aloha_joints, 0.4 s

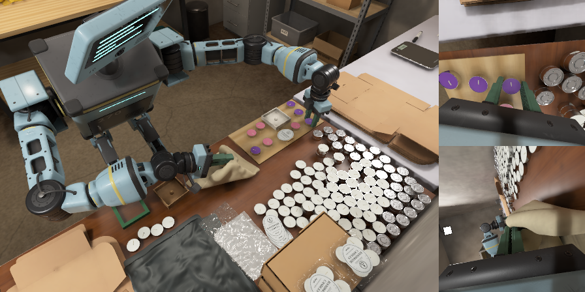R joints 116 15 -84 95 -120 19 -71, 569 176 107, 29 92 -25, -8 -24 -97, 3. L joints 131 66 -91 61 90 -93 68, 564 597 25, 0 0 -100, 96 -30 0, 36. Torso joints 224. Base. Camera 988 -159 789, -53 38 -76, 60 80 -2
[2.292, 1.143, -1.588, 1.061, 1.577, -1.620, 1.189, 0.33, 2.021, 0.268, -1.463, 1.659, -2.099, 0.338, -1.231, 0.03, 0.224, 0.000, 0.000, 0.000]

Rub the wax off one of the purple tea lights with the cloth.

[2.291, 1.144, -1.588, 1.062, 1.576, -1.620, 1.189, 0.47, 2.020, 0.268, -1.463, 1.659, -2.099, 0.338, -1.231, 0.04, 0.224, 0.000, 0.000, 0.000]
